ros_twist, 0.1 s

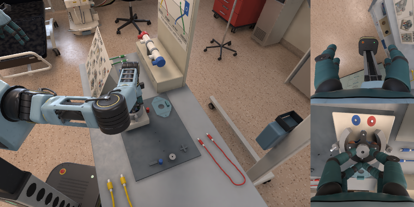R 339 -477 117, 0 0 -100, 83 56 0, 22, tips 19 -18 131, 19 20 132, -19 6 127, -19 -7 127. L 446 138 356, 0 0 -100, 0 -100 0, 112, tips 19 66 131, 19 -66 131, -19 -66 131, -19 66 131. Base. Camera -233 -677 848, 62 10 -78, 16 -99 0

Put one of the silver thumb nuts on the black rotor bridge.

right_twist: {linear: {x: 0.018, y: 0.024, z: 0.009}, angular: {x: 0.00, y: 0.00, z: 1.75}}
right_gripper: {position: 0.009}
right_thumb: {thumb_x: 0.000, thumb_y: -0.051, thumb_z: 0.010}
right_index: {index_x: 0.000, index_y: 0.070, index_z: 0.020}
right_middle: {middle_x: 0.000, middle_y: 0.031, middle_z: 0.010}
right_ring: {ring_x: 0.000, ring_y: -0.031, ring_z: 0.011}
left_twist: {linear: {x: 0.000, y: 0.000, z: 0.000}, angular: {x: 0.00, y: 0.00, z: 0.00}}
left_gripper: {position: 0.112}
left_thumb: {thumb_x: 0.000, thumb_y: 0.000, thumb_z: 0.000}
left_index: {index_x: 0.000, index_y: 0.000, index_z: 0.000}
left_middle: {middle_x: 0.000, middle_y: 0.000, middle_z: 0.000}
left_ring: {ring_x: 0.000, ring_y: 0.000, ring_z: 0.000}
cmd_vel: {linear: {x: 0.000, y: 0.000}, angular: {z: 0.00}}
